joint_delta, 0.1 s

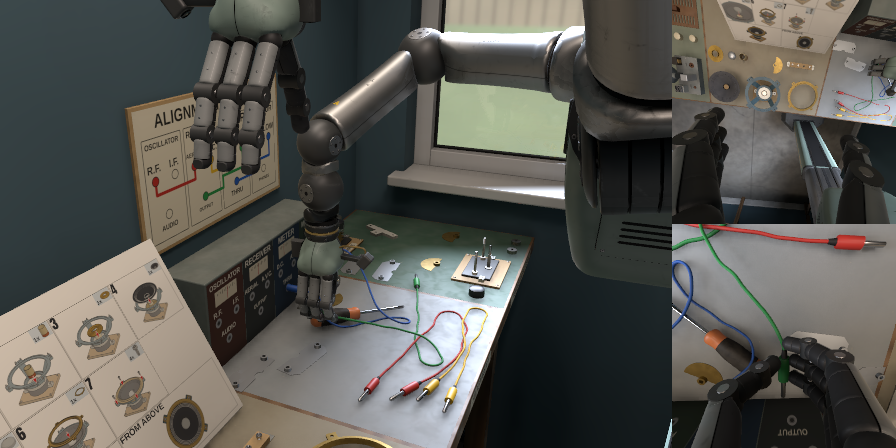R joints 92 24 -115 95 -66 0 72, 511 -123 75, -1 -1 -100, 3 100 -1, 7, tips 0 -12 143, 23 8 145, 0 13 147, -23 11 146. L joints -10 142 40 118 -78 54 -122, 402 273 494, 0 0 -100, 0 -100 0, 126, tips 0 76 145, 23 -74 147, 0 -74 147, -23 -74 147. Torso joints 842. Base. Camera 139 767 622, 34 -87 -37, -93 -36 0

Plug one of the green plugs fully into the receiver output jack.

R493463487413519525409493t500517491i500493497m500487495r500490496 L502502500498498503498500 T498 B500500500
